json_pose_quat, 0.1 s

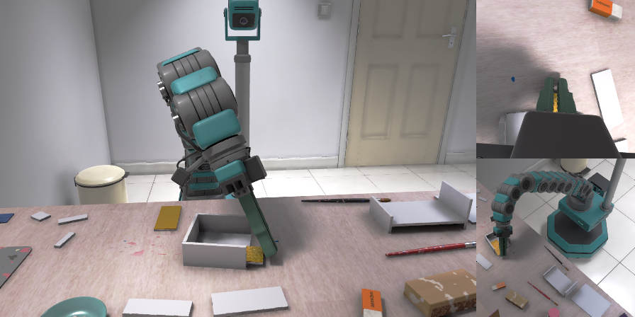R 793 115 783, 38 38 -84, 91 -28 29, 4. Camera 1265 33 1098, -94 7 -34, 8 100 -1
{"arm": {"position": [0.793, 0.115, 0.783], "rotation": [0.030, -0.750, -0.598, -0.279], "gripper": 0.004}}

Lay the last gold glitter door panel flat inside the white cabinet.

{"arm": {"position": [0.793, 0.106, 0.781], "rotation": [0.014, -0.766, -0.587, -0.260], "gripper": 0.007}}
